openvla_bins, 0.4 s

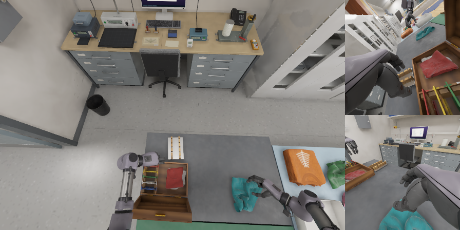R 470 428 791, -60 39 70, -22 -92 32, 52, tips 15 13 125, 24 80 125, 5 81 126, -11 40 66, -27 37 59. L -96 303 850, 24 36 90, -96 25 15, 57, tips 15 -11 124, 24 -83 125, 5 -83 125, -11 -40 66, -27 -38 60. Base. Camera 1866, 0 -41 -91

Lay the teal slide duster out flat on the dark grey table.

128 128 128 128 128 128 139 128 128 128 128 128 128 128 128 128 128 128 128 128 128 128 128 128 128 128 128 128 151 128 128 128 128 128 128 128 128 128 128 128 128 128 128 128 114 60 125
